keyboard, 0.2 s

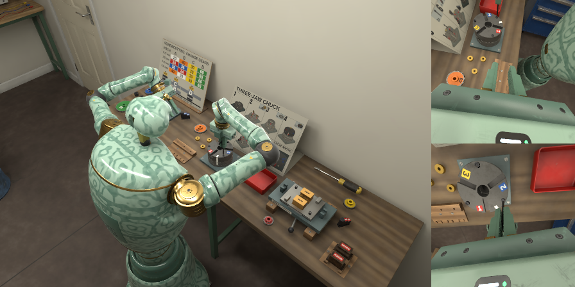R -1 1049 1042, 0 100 -1, 82 0 -58, 5. L -231 981 1196, 51 70 -50, -70 0 -72, 22. Base. Camera 1212, -2 71 71, 100 3 0

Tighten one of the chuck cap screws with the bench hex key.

R> r1 q25 x4
